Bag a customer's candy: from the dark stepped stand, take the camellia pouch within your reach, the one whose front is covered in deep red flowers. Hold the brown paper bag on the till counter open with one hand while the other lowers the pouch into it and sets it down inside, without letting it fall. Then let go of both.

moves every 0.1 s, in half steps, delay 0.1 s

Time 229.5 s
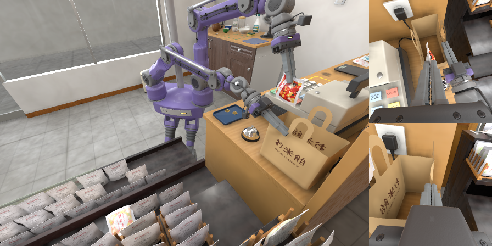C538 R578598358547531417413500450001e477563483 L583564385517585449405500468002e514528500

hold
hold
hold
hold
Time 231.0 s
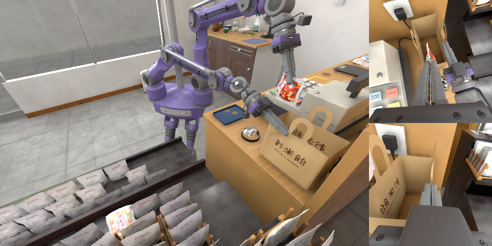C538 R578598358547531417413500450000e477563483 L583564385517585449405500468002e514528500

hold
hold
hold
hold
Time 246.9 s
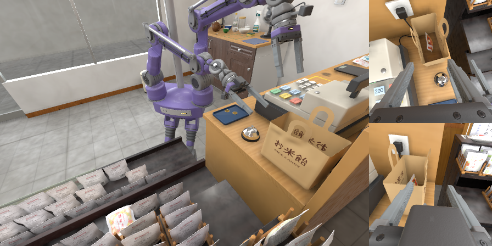C538 R557585381547531417413500450070e456538502 L582558388516586452405500468070e515528500

R477494510
hold
hold
hold
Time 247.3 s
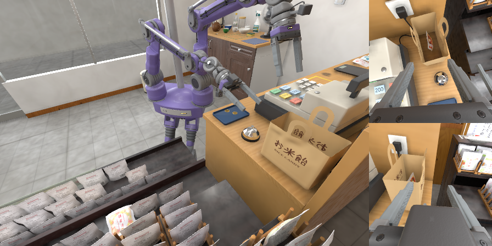C538 R554584383547531417413500450070e453537504 L582558388516587452405500468070e515528500

R500500500
hold
hold
hold
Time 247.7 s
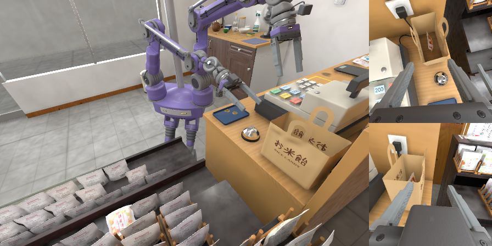C538 R554584383547531417413500450070e453537504 L582558388516587452405500468070e515528500

hold
hold
hold
hold
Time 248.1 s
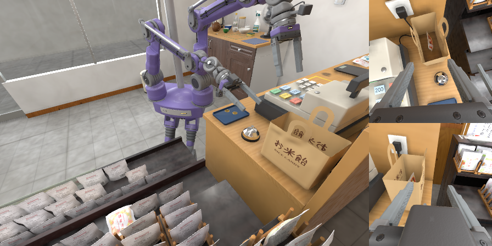C538 R554584383547531417413500450070e454537504 L582558388516587452405500468070e515528500

hold
hold
hold
hold
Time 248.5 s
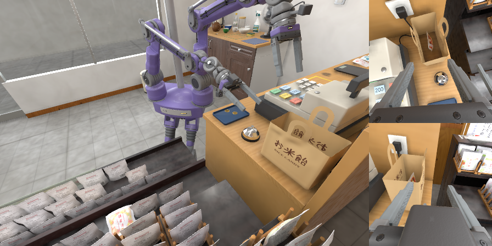C538 R554584383547531417413500450070e454537504 L582558388516587452405500468070e515528500

done
